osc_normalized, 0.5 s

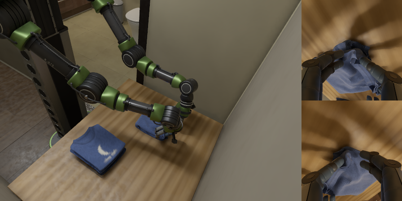R 655 10 50, -34 1 -94, -70 -67 25, 32, tips 0 -25 146, 12 24 147, -12 24 147. L 651 136 50, -34 0 -94, 76 -59 -28, 32, tips 0 25 145, 12 -24 147, -12 -24 146. Base. Camera 820 -537 903, -29 62 -73, 85 51 9

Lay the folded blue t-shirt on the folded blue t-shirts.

[0.002, 0.000, 0.123, 0.000, 0.000, 0.000, 0.48, 0.000, 0.000, 0.000, 0.000, 0.000, 0.000, 0.000, 0.000, 0.000, -0.002, 0.002, 0.123, 0.000, 0.000, 0.000, 0.49, 0.000, 0.000, 0.000, 0.000, 0.000, 0.000, 0.000, 0.000, 0.000, 0.000, 0.000, 0.000]
